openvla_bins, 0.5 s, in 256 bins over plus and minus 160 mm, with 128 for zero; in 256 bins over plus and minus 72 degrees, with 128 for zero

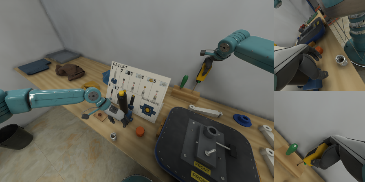R 419 -122 568, 4 73 69, 42 -64 65, 35, tips 18 21 124, 23 71 125, 5 71 126. L -102 184 520, 0 72 69, -97 -16 16, 50, tips 15 -14 124, 24 -79 125, 6 -80 125. Base. Camera 1339, 0 -72 -69

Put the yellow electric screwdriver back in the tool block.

127 136 132 129 132 131 53 128 128 128 128 128 128 128 128 128 113 149 105 128 135 134 133 128 128 128 128 128 128 128 128 128 128 128 128
